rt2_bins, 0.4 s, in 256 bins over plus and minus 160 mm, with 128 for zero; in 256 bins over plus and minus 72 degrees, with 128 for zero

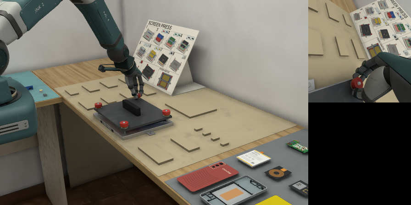R 627 321 53, 8 -7 -99, 80 59 3, 18, tips 8 30 123, 25 61 125, 6 64 124. Base. Camera -46 -924 568, 48 80 -36, 85 -53 -3

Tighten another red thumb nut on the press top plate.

0 128 126 128 173 156 72 247 131 123 131 128 130 129 128 130 128 128 128 128
